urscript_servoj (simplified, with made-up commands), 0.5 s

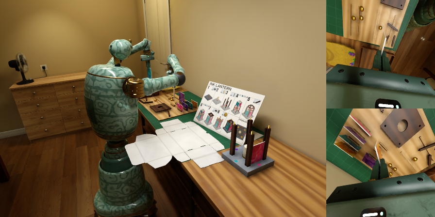R joints 99 8 -71 72 132 -135 -113, 553 -18 184, 0 1 -100, -72 69 1, 2. L joints 121 48 -83 93 161 -138 1, 500 260 298, -2 -8 -100, -98 20 0, 2. Torso joints 259. Base. Camera -457 -1265 660, 54 75 -39, 80 -60 -6
right: servoj([1.7219, 0.1324, -1.2444, 1.2652, 2.3103, -2.3501, -1.9692])
right: rq_move(251)
left: servoj([2.1040, 0.8426, -1.4447, 1.6165, 2.8185, -2.4111, 0.0095])
left: rq_move(251)
set_torso([0.259])
set_base([0.000, 0.000, 0.0000])

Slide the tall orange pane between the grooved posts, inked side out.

right: servoj([1.9416, 0.1935, -1.4216, 1.1938, 2.4673, -2.2102, -1.3050])
right: rq_move(254)
left: rq_move(255)
set_base([0.000, 0.000, 0.0002])
